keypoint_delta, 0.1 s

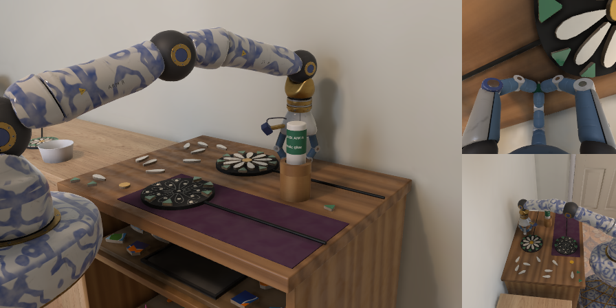R 153 392 1082, -1 100 6, 6 -5 100, 9, tips 0 -13 131, 11 6 131, -11 6 131. Base. Camera 391, -1 31 95, 100 3 0

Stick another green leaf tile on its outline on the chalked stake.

R494482498501500510500501492t500504498i492496495m507496495 B500500500
